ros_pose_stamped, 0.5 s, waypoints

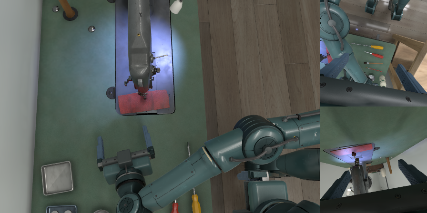R 656 -223 102, 17 -84 -52, 98 20 0, 110. L 413 -53 347, 0 0 -100, 0 100 0, 110. Camera 560 -126 881, -1 -22 -98, -100 4 0
right_pose: {position: {x: 0.6556, y: -0.2228, z: 0.1021}, orientation: {x: 0.551, y: 0.676, z: -0.309, w: 0.380}}
right_gripper: {position: 0.1097}
left_pose: {position: {x: 0.4130, y: -0.0532, z: 0.3468}, orientation: {x: 0.000, y: 1.000, z: 0.000, w: 0.000}}
left_gripper: {position: 0.1100}

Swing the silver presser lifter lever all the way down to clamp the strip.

finished: true
